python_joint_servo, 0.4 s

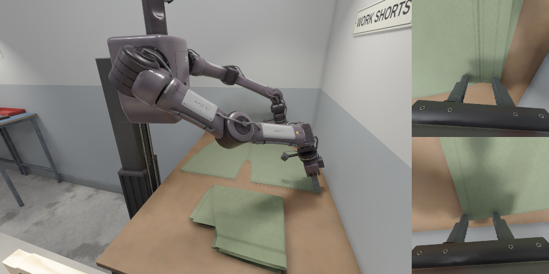R joints 53 -7 -54 34 -35 -57 89, 656 19 24, 36 -6 -93, 16 99 0, 46. L joints 68 47 -93 49 -51 3 83, 611 439 23, 26 -4 -97, 17 99 0, 46. Torso joints 829. Base. Camera 330 -688 538, -16 90 -40, 99 16 -4
right.servo_j([0.922, -0.119, -0.934, 0.598, -0.616, -0.989, 1.558])
right.gripper.move(0.046)
left.servo_j([1.188, 0.824, -1.621, 0.849, -0.884, 0.053, 1.450])
left.gripper.move(0.046)
torso.move(0.829)
base.move(0.000, 0.000, 0.000)

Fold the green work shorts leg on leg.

right.servo_j([0.922, -0.130, -0.943, 0.569, -0.594, -0.969, 1.543])
left.servo_j([1.175, 0.810, -1.622, 0.825, -0.871, 0.059, 1.443])
